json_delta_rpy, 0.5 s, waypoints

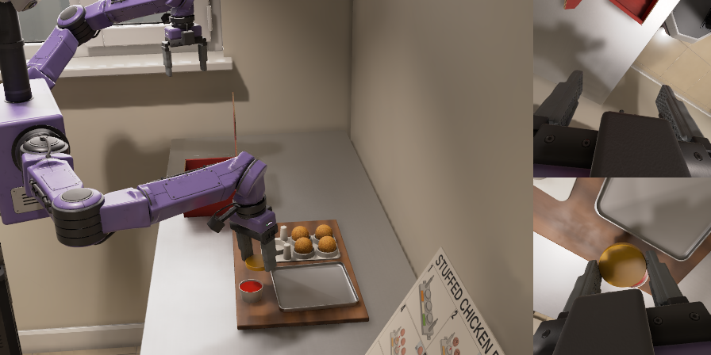R 456 -488 89, 12 5 -99, 41 -91 0, 58. L 521 210 328, 0 0 -100, -100 -7 0, 94. Base. Camera -20 -1754 880, 34 85 -41, 92 -38 -3

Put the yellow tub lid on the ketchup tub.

{"right": {"position": {"x": -29.8, "y": -25.5, "z": -13.3}, "rotation": {"roll": 0.0, "pitch": 0.5, "yaw": -0.8}, "grip": 0.59}, "left": {"position": {"x": 0.3, "y": 0.4, "z": -0.2}}}
